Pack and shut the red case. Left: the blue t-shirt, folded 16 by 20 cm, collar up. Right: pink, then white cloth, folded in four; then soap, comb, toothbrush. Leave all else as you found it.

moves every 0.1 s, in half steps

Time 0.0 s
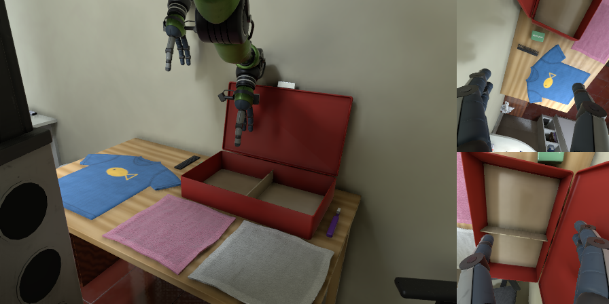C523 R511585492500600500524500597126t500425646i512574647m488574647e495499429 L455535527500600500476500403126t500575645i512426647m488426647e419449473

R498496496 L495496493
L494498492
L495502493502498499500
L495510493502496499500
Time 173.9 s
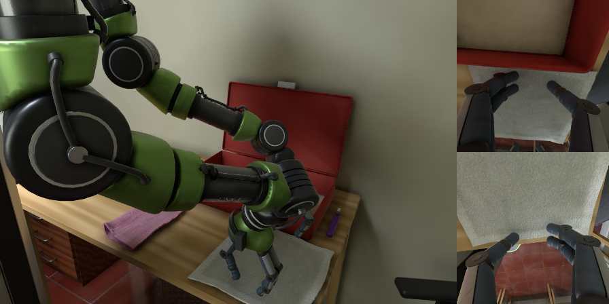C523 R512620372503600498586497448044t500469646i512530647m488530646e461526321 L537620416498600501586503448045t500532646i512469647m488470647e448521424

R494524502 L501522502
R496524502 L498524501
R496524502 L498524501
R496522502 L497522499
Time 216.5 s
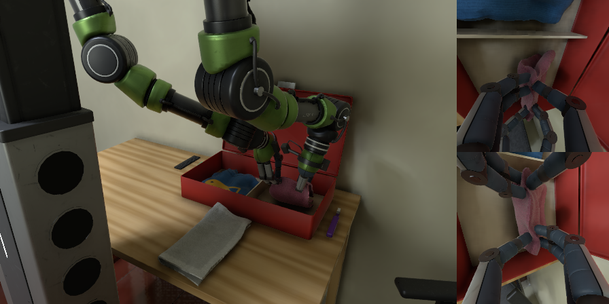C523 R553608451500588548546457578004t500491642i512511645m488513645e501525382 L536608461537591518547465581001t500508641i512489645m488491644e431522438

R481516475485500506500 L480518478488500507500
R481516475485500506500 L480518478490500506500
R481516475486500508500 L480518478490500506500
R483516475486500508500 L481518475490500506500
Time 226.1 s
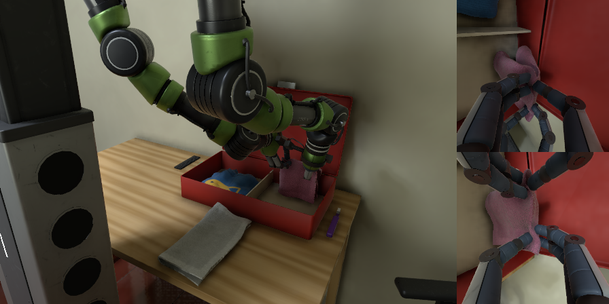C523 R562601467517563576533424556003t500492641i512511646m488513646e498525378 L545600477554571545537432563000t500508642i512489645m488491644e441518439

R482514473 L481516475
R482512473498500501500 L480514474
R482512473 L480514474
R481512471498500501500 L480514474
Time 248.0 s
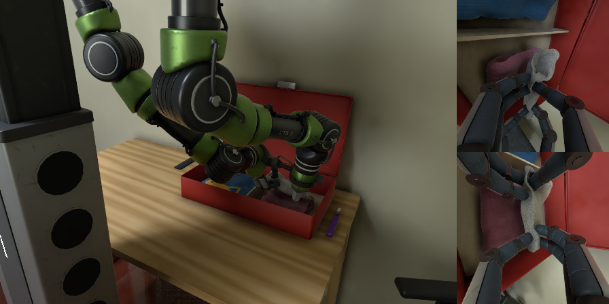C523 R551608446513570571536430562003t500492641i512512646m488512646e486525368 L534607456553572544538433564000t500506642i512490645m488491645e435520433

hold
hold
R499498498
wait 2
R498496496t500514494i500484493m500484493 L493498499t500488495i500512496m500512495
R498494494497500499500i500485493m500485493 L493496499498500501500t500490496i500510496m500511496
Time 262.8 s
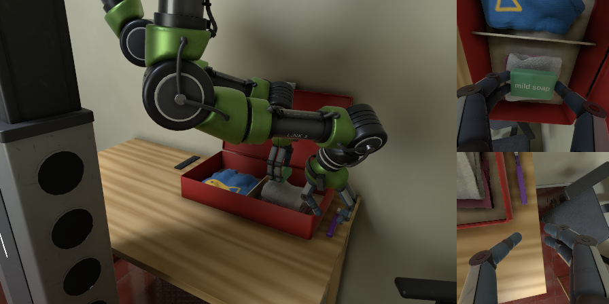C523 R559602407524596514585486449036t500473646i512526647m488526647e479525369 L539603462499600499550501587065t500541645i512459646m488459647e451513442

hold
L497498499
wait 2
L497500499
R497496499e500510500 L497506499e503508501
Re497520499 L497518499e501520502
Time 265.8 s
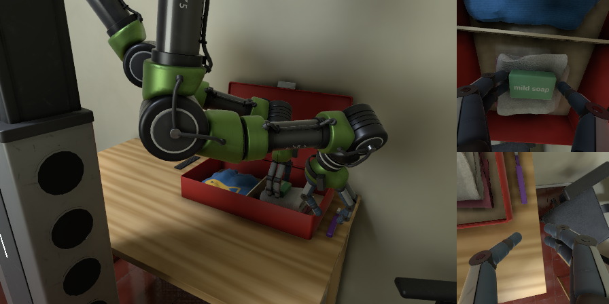C523 R559602407524596514585486449036t500473646i512526647m488526647e477537369 L540615462499600499550501587081t500549645i512451646m488452647e452525442

L497490499t500502500i500496500m500498500
L497486499t500503500m500497500
L496478502i500499500
L494470502t500503500i500499500m500496500
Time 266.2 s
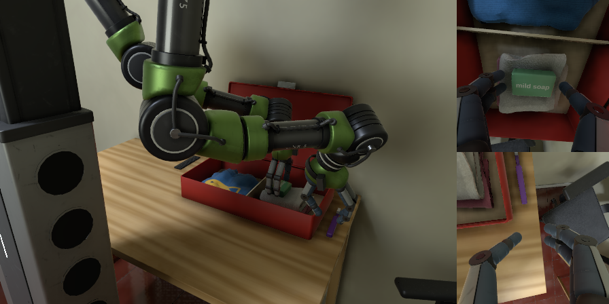C523 R559602407524596514585486449036t500473646i512526647m488526647e477537369 L539613462499600499550501587087t500552645i512448646m488449647e450526442

L493464503t500503500i500498500
L491460504500498500500t500503500i500497500m500497500
L488458503500492500500t500504500i500496500m500496500
L486458504500488500500
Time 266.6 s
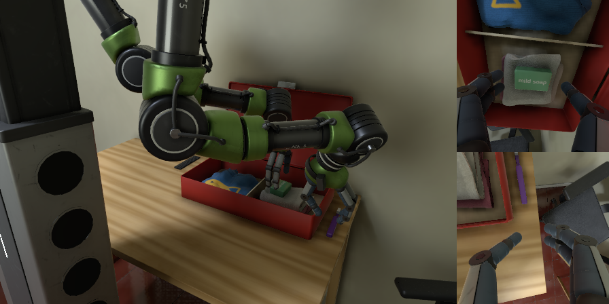C523 R559602407524596514585486449036t500473646i512526647m488526647e477537369 L538606462499600499548501588094t500556645i512445647m488445647e447527442

L481462506500484500500t500505500i500495500m500495500
L476464506500484500500t500503500i500497500m500497500
L473466507500484500500t500506500i500494500m500494500
L468468507500484500500t500503500i500497500m500497500
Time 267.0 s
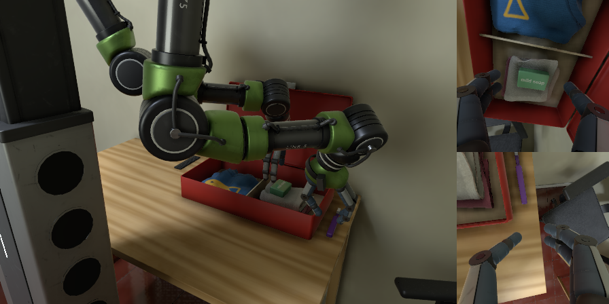C523 R559602407524596514585486449036t500473646i512526647m488526647e477537369 L535601463500600499540501592104t500561646i512440647m488440647e443529442

L466472507500484500500t500506500i500494500m500494500
L469474509500486500500t500503500i500497500m500497500
L474482506500490500500t500504500i500496500m500496500
L481488506500492500500
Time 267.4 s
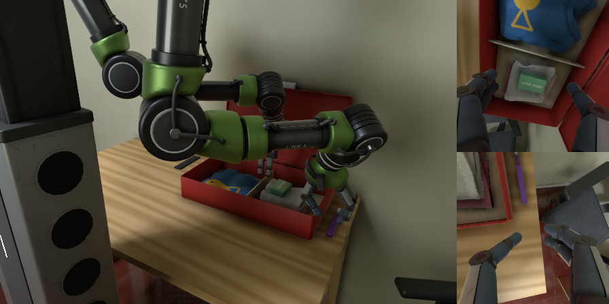C523 R559602407524596514585486449036t500473646i512526647m488526647e477537369 L531597464500600499533501594113t500566645i512436647m488435647e439531442

L487494501
hold
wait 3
Lt500501500i500499500m500499500
Lt500504500i500496500m500496500
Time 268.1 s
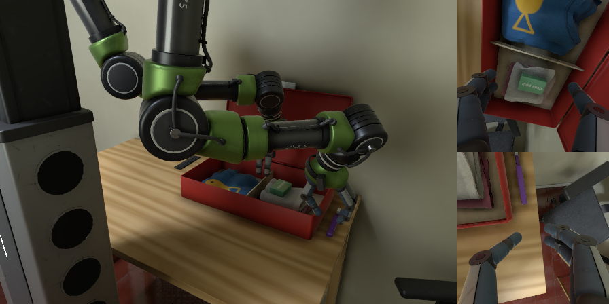C523 R559602407524596514585486449036t500473646i512526647m488526647e477537369 L530596465500600499532501595116t500567645i512434647m488434647e438531442

Lt500506500i500493500m500494500
Lt500507500i500493500m500493500
hold
hold
hold
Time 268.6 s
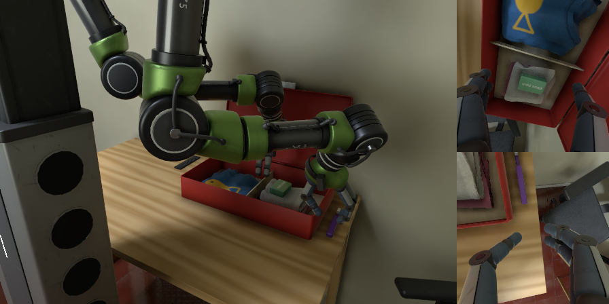C523 R559602407524596514585486449036t500473646i512526647m488526647e477537369 L530596465500600499532501595126t500575645i512426647m488426647e438531442

hold
L496500502499498498500
L494500500497492497500t500499500
L490502502493484494500t500495502i500503501m500503501
L488504503490478491500t500498500i500502500m500503500
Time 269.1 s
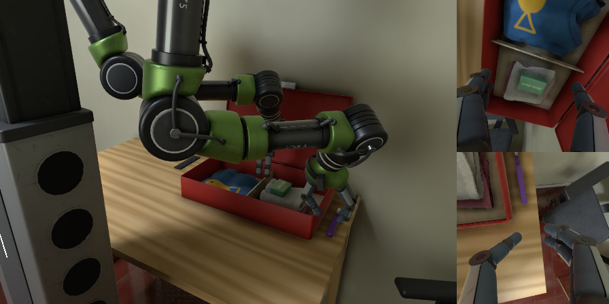C523 R559602407524596514585486449036t500473646i512526647m488526647e477537369 L529597465502600497527503596126t500573646i512427647m488427647e438532442

L486506504488470488500t500495502i500505501m500505501
L484508504488464486500t500499499i500502499m500501499
L483508505485462485500t500497501i500502501m500502501
L481506506485460485500t500491502i500506502m500506502
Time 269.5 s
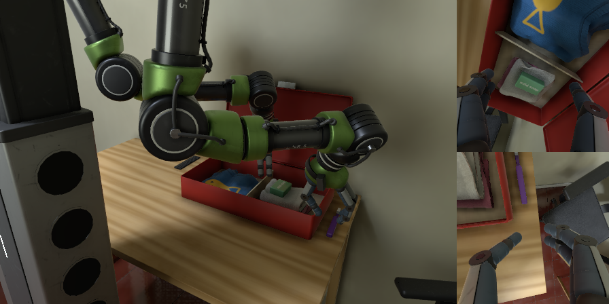C523 R559602407524596514585486449036t500473646i512526647m488526647e477537369 L527598465511599490508509599123t500570647i512430647m488430647e435533443

L483504507485460485500t500499500i500501500m500501500
L483504507487458484500t500494501i500506501m500505501
L482504510487458484500t500503499i500497499m500497499
L482502510487458484500t500494501i500504501m500504501
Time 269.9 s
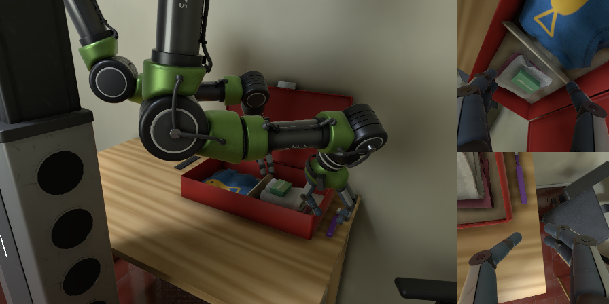C523 R559602407524596514585486449036t500473646i512526647m488526647e477537369 L525599466523597487486517598115t500566647i512434648m488433648e430534443

L481502512488460486500t500502498i500499498m500499498
L481502512486460486500t500499500i500502500m500501500
L480500515488458488500t500490501i500508501m500507501
L480500515488458488500t500501499i500499499m500499499
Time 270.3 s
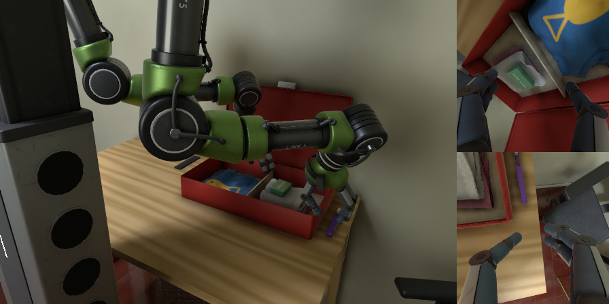C523 R559602407524596514585486449036t500473646i512526647m488526647e477537369 L522599469533593486466525591106t500561648i512438648m488437648e426535443

L480498515488458488500t500496500i500504500m500504500
L478500516488458488500t500504497i500498498m500497498
L476500516488458488500t500500499i500501500m500500499
L477498518491458489500t500492501i500506501m500506501
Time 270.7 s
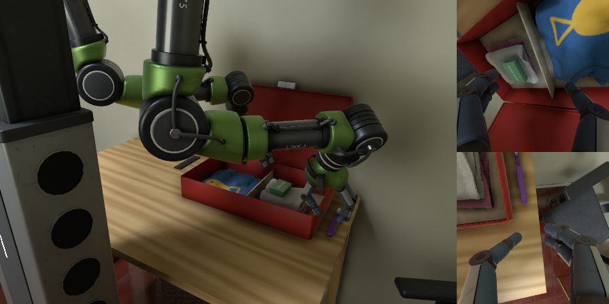C523 R559602407524596514585486449036t500473646i512526647m488526647e477537369 L520599471542590489448534578108t500562646i512438647m488437647e422536443

L475498519491458489500t500499500i500501500m500501500
L475496519491458489500t500494501i500505501m500504501
L474498520489458489500t500504499i500498499m500500499
L472498520490456491500t500498500i500501500m500501500
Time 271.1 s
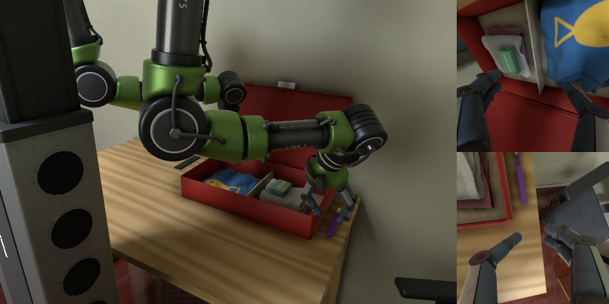C523 R559602407524596514585486449036t500473646i512526647m488526647e477537369 L516599475550587496433541562101t500559647i512441648m488440648e417537443

L470498521492456490500t500503499i500499499m500500499
L469496519492456492500t500498500i500501500m500501500
L467496520492458492500t500489501i500508501m500508501
L467496520492458492500t500500499i500499500m500500499
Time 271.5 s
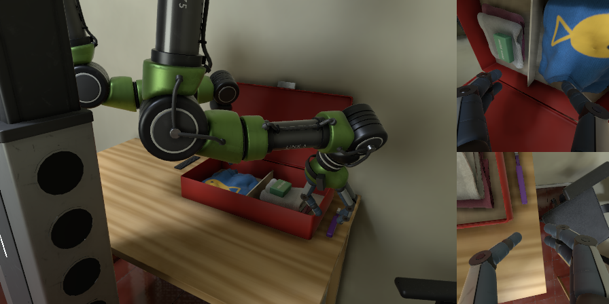C523 R559602407524596514585486449036t500473646i512526647m488526647e477537369 L511598478554584504423547542093t500554647i512444648m488444648e413538442

L465498521492458492500t500494500i500505500m500505500
L463498520492456492500t500504499i500499499m500500499
L461498521493456494500t500498500m500501500
L460496519493458494500t500492500i500504500m500506500
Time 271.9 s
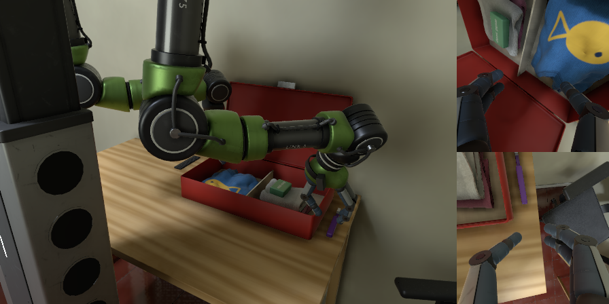C523 R559602407524596514585486449036t500473646i512526647m488526647e477537369 L506598482555582514417552521092t500554646i512445647m488445647e409538441

L458496519493458494500t500500499i500500499m500501500
L458496518494458496500t500495500i500505500m500505500
L455498517494456496500t500504499i500500499m500499499
L455498517494456496500t500501500
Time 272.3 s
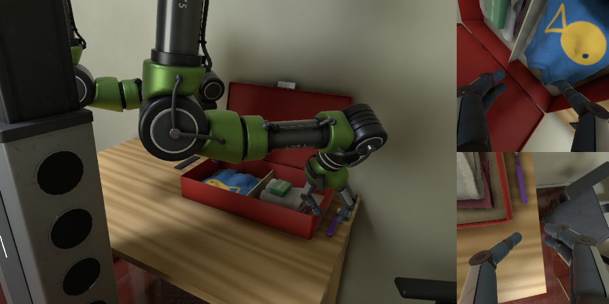C523 R559602407524596514585486449036t500473646i512526647m488526647e477537369 L500598485553582523416554501085t500550646i512448647m488449647e405538440

L452496515494456496500t500502500i500501500m500500499
L452496514493458499500t500499500i500501500m500501500
L451496512493458499500t500495500i500504501m500504501
L449498513493458499500t500498500i500503500m500503501
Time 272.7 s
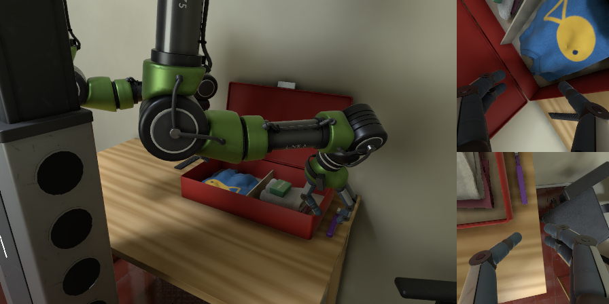C523 R559602407524596514585486449036t500473646i512526647m488526647e477537369 L491597488546582533420555476083t500550646i512449647m488449647e401538438

L446498511496458500500t500496500i500504500m500505500
L447496509496458500500t500500499i500502500m500502500
L450496505496460500500t500497500
L454496504496464500500t500501500
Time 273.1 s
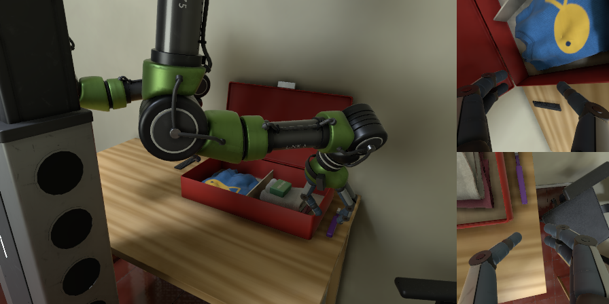C523 R559602407524596514585486449036t500473646i512526647m488526647e477537369 L484597489539583540427554459079t500548645i512452647m488452647e398538436

L464498502496474502500
L475498502498482501500
hold
hold
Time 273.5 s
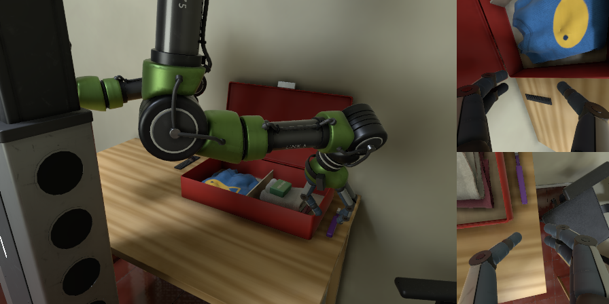C523 R559602407524596514585486449036t500473646i512526647m488526647e477537369 L479597490534584543432553449080t500549646i512452647m488452647e396538435

hold
L497500499
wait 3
L497496503500496500500
L495496509499492498500
L496498517497486497500t500496500i500503500m500503500
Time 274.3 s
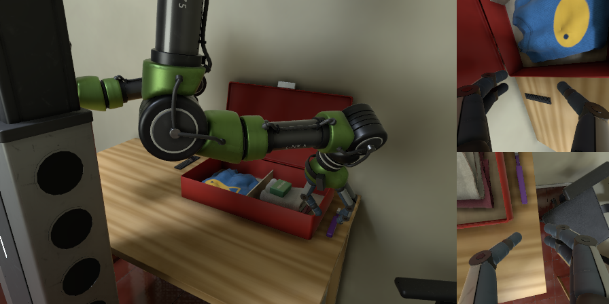C523 R559602407524596514585486449036t500473646i512526647m488526647e477537369 L479597490533584544433553448080t500549646i512452647m488452647e396538435

L495504524493478494500t500498500m500502500
L495508530491472493500t500494500i500504500m500504500
L493512535491466493500t500499500i500502500m500502500
L495512539489464494500t500496500i500503500m500503500
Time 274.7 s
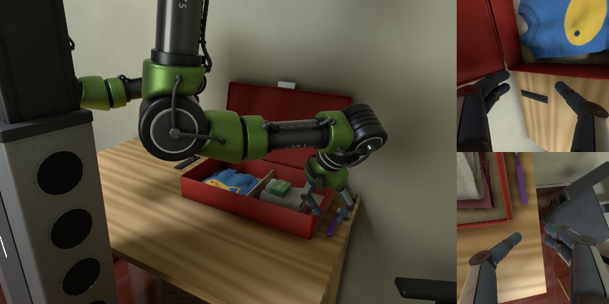C523 R559602407524596514585486449036t500473646i512526647m488526647e477537369 L478598495529585544443553437073t500545646i512455647m488455647e398538436

L493512540489462494500t500500499i500500499m500500499
L491512541488460492500t500496500i500503500m500503500
L491514541488460492500t500500499i500501499m500501499
L490514539488460492500t500497500i500503500m500503500
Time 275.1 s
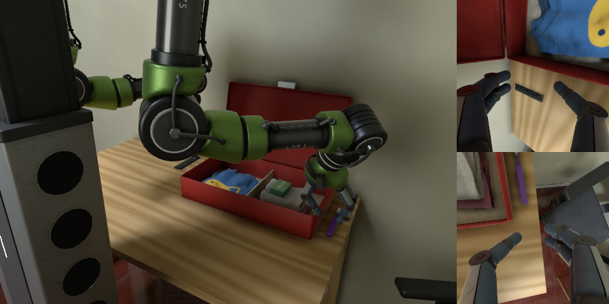C523 R559602407524596514585486449036t500473646i512526647m488526647e477537369 L477600502523586545461550423069t500543645i512457646m488457646e402538438

L488514540489460494500t500500497i500502497m500502497
L487514538489460494500t500496500i500503500m500503500
L486514538487460495500t500500497i500501496m500501496
L485514537487460495500t500497500i500502500m500502500
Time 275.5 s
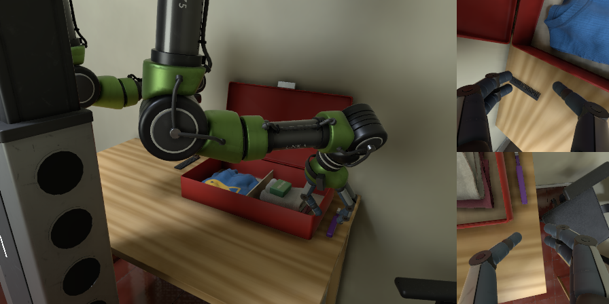C523 R559602407524596514585486449036t500473646i512526647m488526647e477537369 L475603508516589543481546413064t500540644i512460645m488460645e406538441

L485512537487460495500t500492498i500506499m500506499
L484514535487460495500t500500499i500499500m500499500
L485514537487458495500t500495499i500504499m500504499
L484516535487458495500t500504496i500498495m500499495
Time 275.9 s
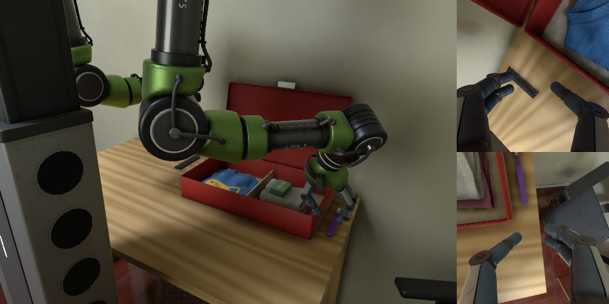C523 R559602407524596514585486449036t500473646i512526647m488526647e477537369 L472605514510592539503539408058t500537642i512462644m488462644e409538445

L484516535487458495500t500499499i500500499m500501499
L485514532484458494500t500492497i500505499m500505499
L484516530484458494500t500499496i500500498m500500498
L483514531484458494500t500497498i500504498m500503498
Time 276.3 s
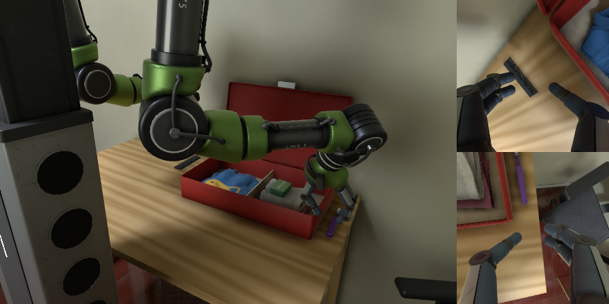C523 R559602407524596514585486449036t500473646i512526647m488526647e477537369 L470608519504594533526531408050t500532639i512465641m488466641e411537449

L482516529485458495500t500505497i500498496m500497496
L482514529485458495500t500502500i500498500m500498500
L484514528483458496500t500495497i500503499m500503499
L484514528482458494500t500499497i500500498m500500498
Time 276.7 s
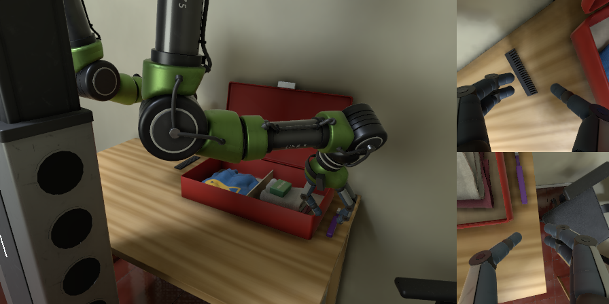C523 R559602407524596514585486449036t500473646i512526647m488526647e477537369 L467611524500597525548522415054t500535637i512464639m488464639e413536454

L484514528482458494500t500496499i500504499m500504499
L483514527482458494500t500502496i500499496m500499496
L483512527482458494500t500499494i500502493m500502493
L482512525482458494500t500500495
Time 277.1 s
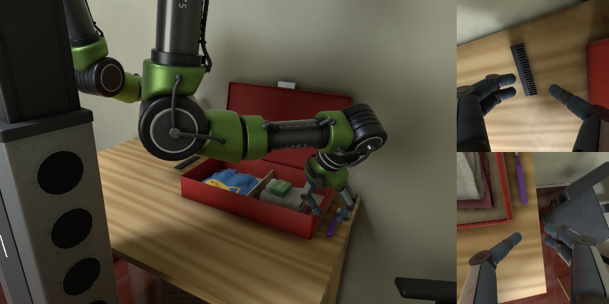C523 R559602407524596514585486449036t500473646i512526647m488526647e477537369 L465613528498599514567512427049t500533632i512467635m488467635e414535459

L482512525482460494500t500499497i500503496m500503496
L483512522482462494500t500497499i500502500m500502500
L486510519483466496500t500499500i500501500m500501500
L490510513488474496500i500501499
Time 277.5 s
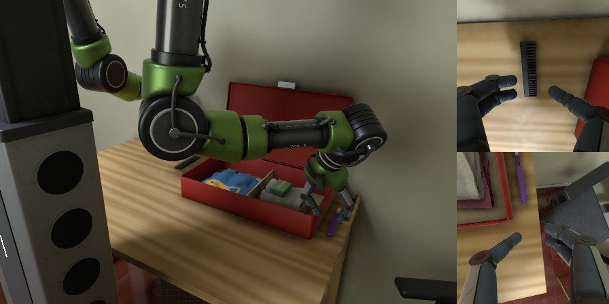C523 R559602407524596514585486449036t500473646i512526647m488526647e477537369 L462615532499600504582503442044t500531629i512470632m488470631e415534464

L496508506492482497500
L499506503
hold
L499500498500498500500
